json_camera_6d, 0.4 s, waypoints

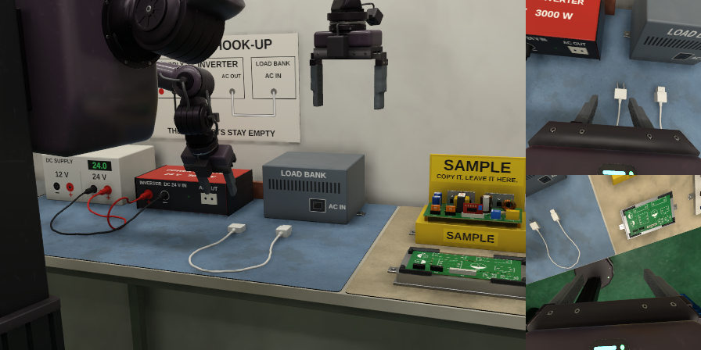R 149 -131 1098, 3 97 23, 81 11 -58, 110. L -100 32 1456, 22 73 65, 93 5 -37, 56. Base. Camera 468, -4 -97 -23
{"right": {"position": [0.149, -0.131, 1.098], "rotation": [0.587, -0.200, 0.785, 0.809, 0.107, -0.578], "gripper": 0.110}, "left": {"position": [-0.100, 0.032, 1.456], "rotation": [0.305, -0.681, 0.666, 0.926, 0.048, -0.374], "gripper": 0.056}, "base": [0.000, 0.000, 0.000]}

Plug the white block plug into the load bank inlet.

{"right": {"position": [0.149, -0.131, 1.097], "rotation": [0.587, -0.201, 0.785, 0.809, 0.106, -0.578], "gripper": 0.110}, "left": {"position": [-0.101, 0.032, 1.455], "rotation": [0.306, -0.681, 0.666, 0.926, 0.051, -0.374], "gripper": 0.056}, "base": [0.024, -0.086, 0.001]}
